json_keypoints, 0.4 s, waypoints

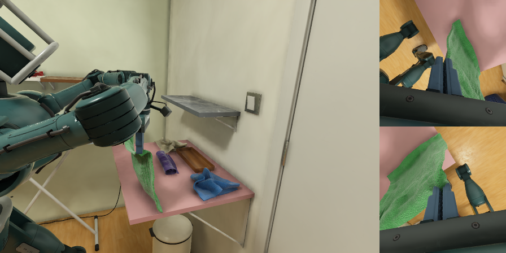R 396 -106 233, 0 0 -100, -36 -93 0, 3. L 394 91 233, 1 0 -100, 78 -63 1, 3. Base. Camera 265 -758 490, 41 88 -26, 91 -40 7
{"right": {"points": [396.0, -105.9, 352.8, 400.3, -95.3, 232.8, 392.0, -116.9, 232.8]}, "left": {"points": [393.2, 91.9, 353.2, 402.9, 84.3, 233.3, 385.4, 98.6, 233.1]}, "base": [0.0, 0.0, 0.000]}

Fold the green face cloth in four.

{"right": {"points": [377.2, -91.8, 403.7, 380.9, -82.7, 283.7, 373.7, -101.4, 283.8]}, "left": {"points": [376.8, 105.0, 402.8, 384.5, 98.1, 282.9, 369.2, 111.0, 282.8]}, "base": [0.1, 0.1, 0.000]}
